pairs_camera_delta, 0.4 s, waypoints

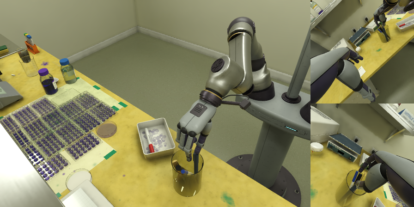R 108 142 691, -7 88 46, -75 26 -61, 9, tips 17 29 137, 24 73 138, 5 37 99, -11 30 88. L 476 82 611, 8 76 64, 81 -42 41, 106, tips 17 12 136, 28 -115 137, 6 -116 138, -18 -116 134. Camera 723, -8 -76 -64

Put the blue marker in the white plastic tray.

R: position x=-1 y=+5 z=-1 rotation rx=+0.0 ry=-0.1 rz=+0.1 grip=+4 thumb thumb_x=-2 thumb_y=-5 thumb_z=+1 index index_x=+0 index_y=+0 index_z=+0 middle middle_x=+0 middle_y=+0 middle_z=+0 ring ring_x=+0 ring_y=+0 ring_z=+0 | L: position x=+0 y=+0 z=+0
